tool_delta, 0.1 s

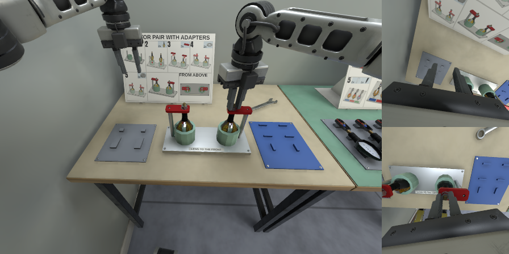R 130 263 368, 0 100 0, 97 0 25, 16. L -202 209 499, 0 100 0, 99 0 14, 39. Base. Head 8 44. Camera 421, 0 70 72, 100 0 0

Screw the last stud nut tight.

R501500499500500555484 L500500500 B500500500 E499500
